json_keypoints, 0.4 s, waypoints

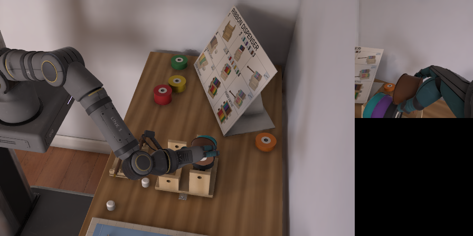R 654 -82 160, 24 71 -66, 94 0 35, 62, tips 14 3 105, 18 77 106, 3 78 105. Base. Camera 724 -825 1024, -13 70 -70, 98 18 0
{"arm": {"points": [625.3, -167.7, 239.4, 616.0, -82.4, 146.0, 693.0, -82.2, 174.6], "thumb": [14.2, 2.7, 105.5], "index": [17.8, 77.1, 105.9], "middle": [3.4, 77.7, 105.3]}, "base": [0.0, 0.0, 0.000]}

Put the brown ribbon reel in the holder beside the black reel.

{"arm": {"points": [625.7, -164.0, 203.4, 623.2, -78.8, 112.4, 686.6, -78.7, 135.9], "thumb": [17.3, 45.8, 96.4], "index": [17.3, 46.6, 101.9], "middle": [4.3, 62.3, 103.4]}, "base": [0.4, 0.5, 0.000]}
